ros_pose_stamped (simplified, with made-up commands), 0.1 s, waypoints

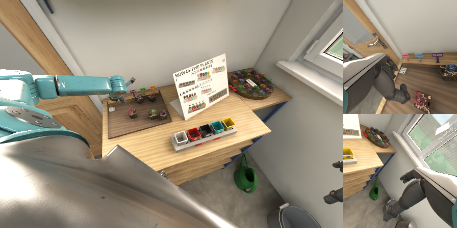R 370 -291 293, 0 0 -100, 95 -31 0, 96, tips 15 -12 123, 21 106 124, 4 106 125. L 359 562 134, 19 2 -98, 13 -99 0, 29, tips 16 -17 107, 16 -77 107, 6 -43 74. Base. Head 32 52. Camera 90 40 655, 53 33 -78, 53 -85 0
right_pose: {position: {x: 0.3696, y: -0.2912, z: 0.2932}, orientation: {x: 0.809, y: 0.588, z: 0.001, w: 0.001}}
right_gripper: {position: 0.0960}
right_thumb: {thumb_x: 0.0150, thumb_y: -0.0121, thumb_z: 0.1231}
right_index: {index_x: 0.0212, index_y: 0.1057, index_z: 0.1242}
right_middle: {middle_x: 0.0041, middle_y: 0.1063, middle_z: 0.1253}
left_pose: {position: {x: 0.3588, y: 0.5619, z: 0.1335}, orientation: {x: -0.993, y: -0.067, z: -0.097, w: 0.006}}
left_gripper: {position: 0.0286}
left_thumb: {thumb_x: 0.0155, thumb_y: -0.0167, thumb_z: 0.1066}
left_index: {index_x: 0.0161, index_y: -0.0772, index_z: 0.1071}
left_middle: {middle_x: 0.0061, middle_y: -0.0434, middle_z: 0.0740}
base: {forward: 0.0000, left: 0.0000, turn_left: 0.000}
head: {pan: 0.560, tilt: 0.902}

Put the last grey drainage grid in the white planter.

right_pose: {position: {x: 0.3695, y: -0.2910, z: 0.2932}, orientation: {x: 0.807, y: 0.590, z: -0.001, w: 0.001}}
right_thumb: {thumb_x: 0.0150, thumb_y: -0.0120, thumb_z: 0.1231}
right_index: {index_x: 0.0212, index_y: 0.1056, index_z: 0.1243}
left_pose: {position: {x: 0.3504, y: 0.6072, z: 0.1330}, orientation: {x: -0.977, y: -0.177, z: -0.114, w: 0.021}}
left_gripper: {position: 0.0296}
left_thumb: {thumb_x: 0.0158, thumb_y: -0.0164, thumb_z: 0.1063}
left_index: {index_x: 0.0162, index_y: -0.0775, index_z: 0.1072}
left_middle: {middle_x: 0.0062, middle_y: -0.0435, middle_z: 0.0736}
base: {forward: 0.0001, left: 0.0000, turn_left: -0.001}
head: {pan: 0.546, tilt: 0.901}
